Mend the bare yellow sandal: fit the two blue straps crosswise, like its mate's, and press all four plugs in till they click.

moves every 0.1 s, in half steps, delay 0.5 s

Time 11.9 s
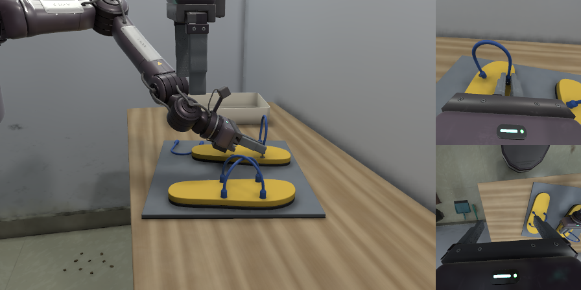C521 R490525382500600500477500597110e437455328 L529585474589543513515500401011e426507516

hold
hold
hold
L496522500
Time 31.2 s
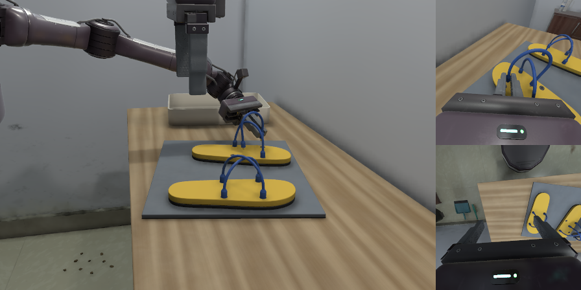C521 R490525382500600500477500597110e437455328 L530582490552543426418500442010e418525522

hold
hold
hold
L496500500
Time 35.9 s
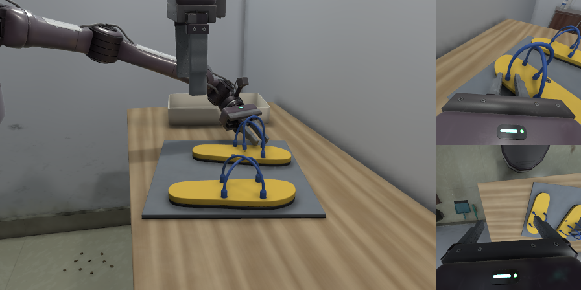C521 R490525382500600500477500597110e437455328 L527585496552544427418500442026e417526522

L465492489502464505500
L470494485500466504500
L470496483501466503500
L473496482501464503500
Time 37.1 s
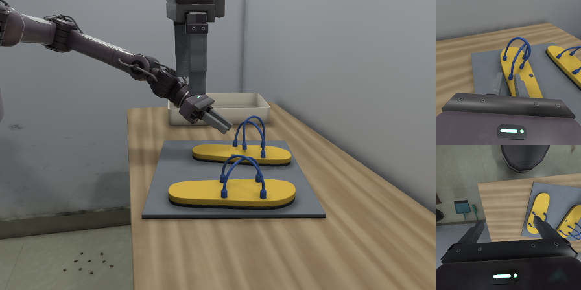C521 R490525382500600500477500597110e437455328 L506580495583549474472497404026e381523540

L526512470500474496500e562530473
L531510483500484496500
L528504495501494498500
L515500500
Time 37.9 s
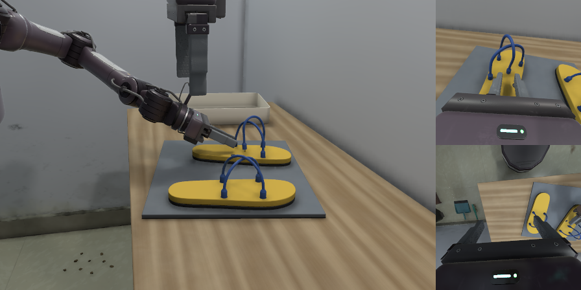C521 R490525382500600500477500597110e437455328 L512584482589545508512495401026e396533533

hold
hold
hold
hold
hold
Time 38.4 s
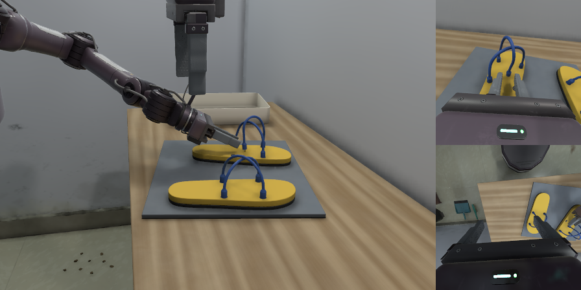C521 R490525382500600500477500597110e437455328 L513584482589545508512495401026e397533533

L500498500
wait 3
L509502500503500499500
L520504500504498500500
L523504501504498500500
L522502501505500498474
L513500501
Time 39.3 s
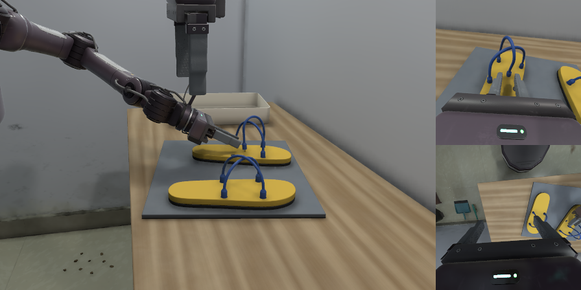C521 R490525382500600500477500597110e437455328 L513584482589545508512495401026e397533533

hold
hold
L498498499
hold
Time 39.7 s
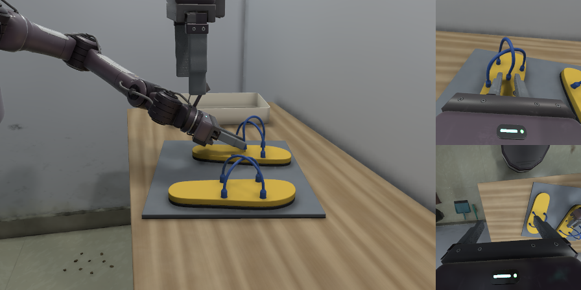C521 R490525382500600500477500597110e437455328 L517585482589544510513498401026e401534530

hold
hold
hold
L495492498497500507500
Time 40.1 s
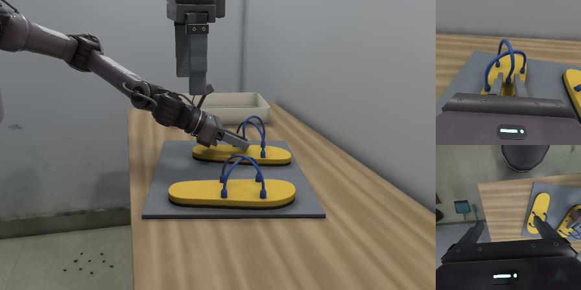C521 R490525382500600500477500597110e437455328 L519585482589544511512499401012e401534530

L492486494491500516500
L488488488488502523500
L483496484485502529500
L480500485485500530500
L480502487486500531500
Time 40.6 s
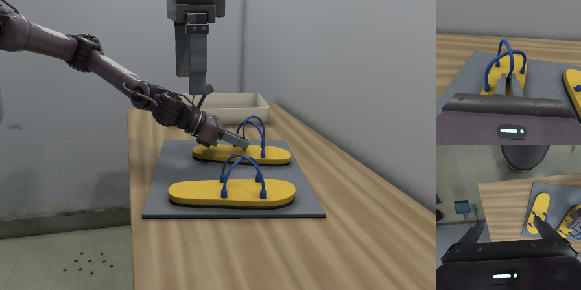C521 R490525382500600500477500597110e437455328 L519585482589545510512499401010e401534530

L483502488489500526500
L486502492492500518500
L492502494496500509500
hold
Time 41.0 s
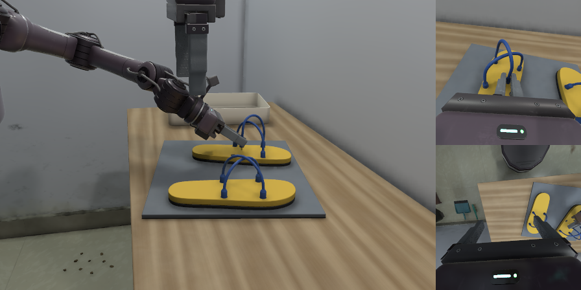C521 R490525382500600500477500597110e437455328 L516583480580560504512491401010e403534530

hold
hold
hold
hold
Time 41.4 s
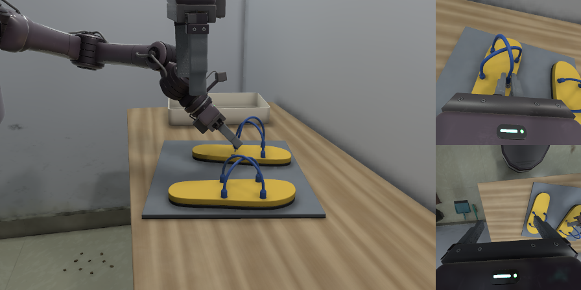C521 R490525382500600500477500597110e437455328 L513584478568573499514486402010e407533528

hold
L496500498
L495504498
L495510496502500496500
L497512497506502492500
L496510498514502484500
L495508498519500476500
L493516497520500474500
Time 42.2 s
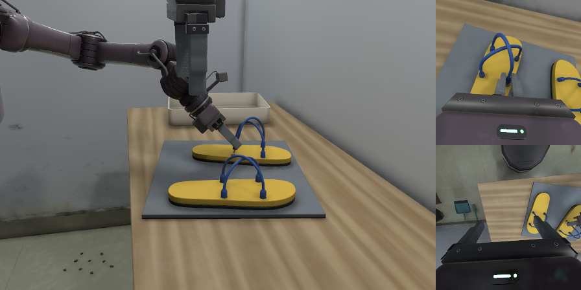C521 R490525382500600500477500597110e437455328 L513585477568573499515486402011e407533527

L491526496518500479500
L490532498511500490500
L492534499
L492536499
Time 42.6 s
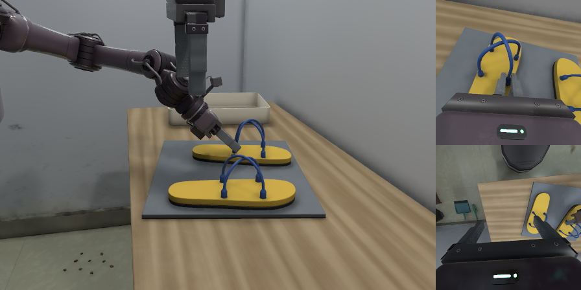C521 R490525381500600500477500597110e437455328 L512586477577564505513493401011e403535529

hold
hold
L494522499
L496508500
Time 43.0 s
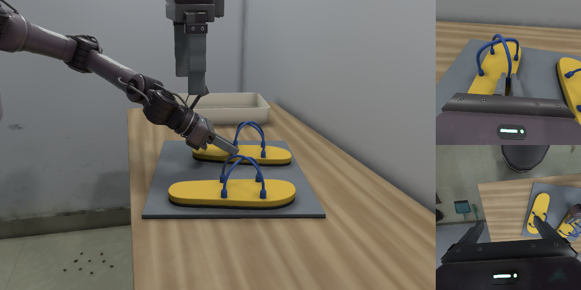C521 R490525381500600500477500597110e437455328 L512587476584553511513500401011e401535530

L496500500
L498494499
hold
hold
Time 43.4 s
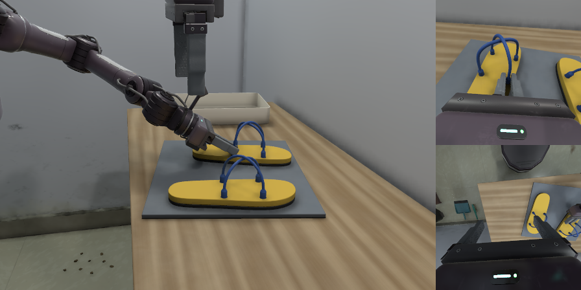C521 R490525381500600500477500597110e437455328 L512587476584553511513500401011e402535530

L498494499
hold
hold
hold
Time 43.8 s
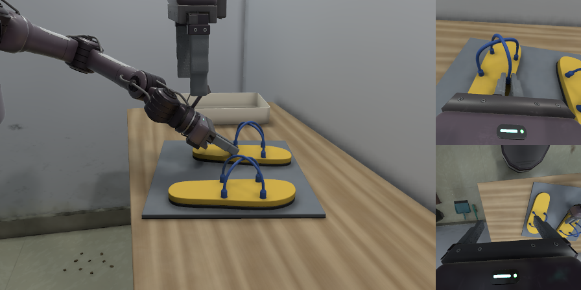C521 R490525382500600500477500597110e437455328 L512587476582556511513500401011e402535530

L498498499
L498502499501500498516
hold
L496500500500500500500
hold
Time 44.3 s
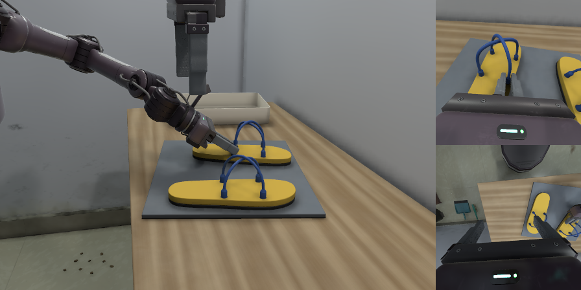C521 R490525382500600500477500597110e437455328 L512587476582556511513500401011e402535530

L498498499
hold
L496496500
L477486497
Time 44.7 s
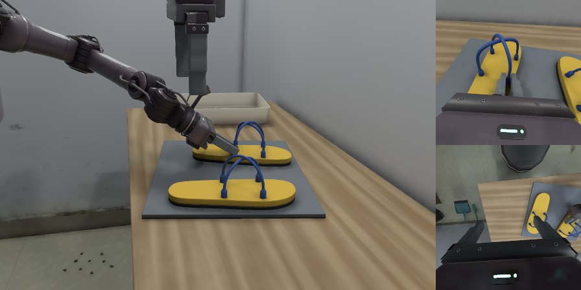C521 R490525382500600500477500597110e437455328 L512587476583555511513500401011e402535530

L457472494
L440454491
L432436492500500500540
L434422491500500500540
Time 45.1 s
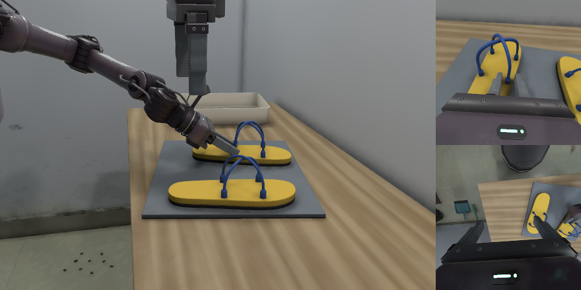C521 R490525382500600500477500597110e437455328 L511587476583555511513500401027e401535530

L443416490500500500540e495484507
L457426494500500500540e509482500
L470446498500500500540e515488496
L485472500499498502532e516498494
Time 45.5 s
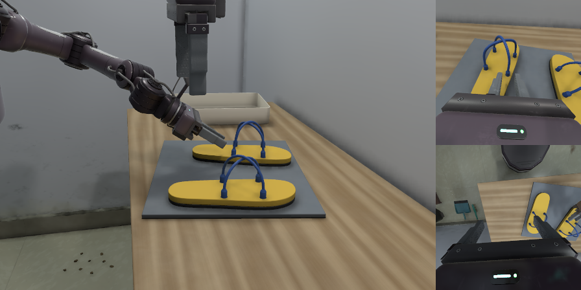C521 R490525382500600500477500597110e437455328 L500577475583555510512500401027e395533534

L496490500
hold
hold
hold
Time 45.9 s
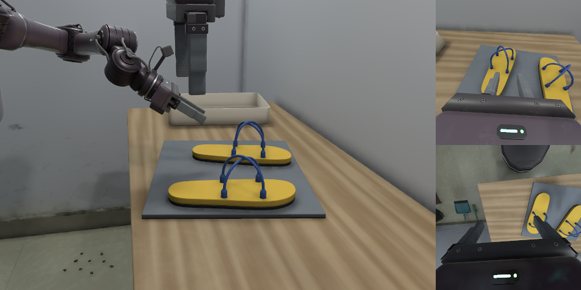C521 R490525382500600500477500597110e437456328 L490562474583555510512500401053e394529535

hold
hold
hold
hold
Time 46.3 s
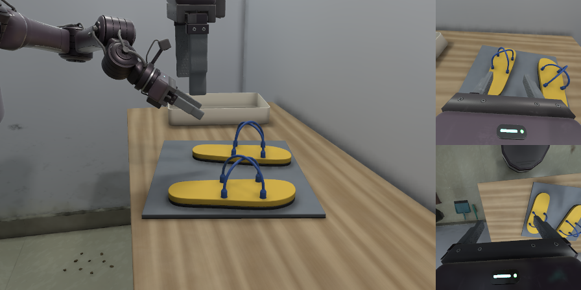C521 R490525382500600500477500597110e437455328 L489561474582556510513500401070e395529534

hold
hold
hold
hold
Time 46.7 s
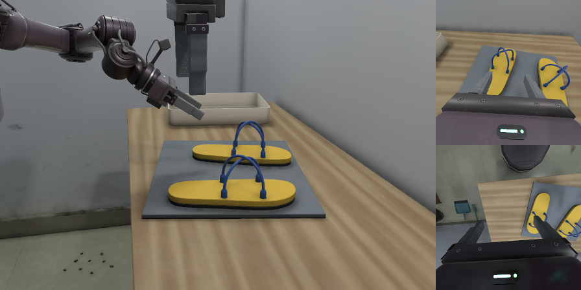C521 R490525382500600500477500597110e437455328 L489561474582556511513500401070e395529534

hold
hold
hold
hold
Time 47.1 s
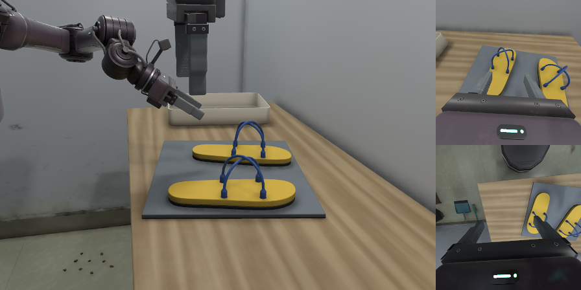C521 R490525382500600500477500597110e437455328 L489561474582556511513500401070e395529534

done
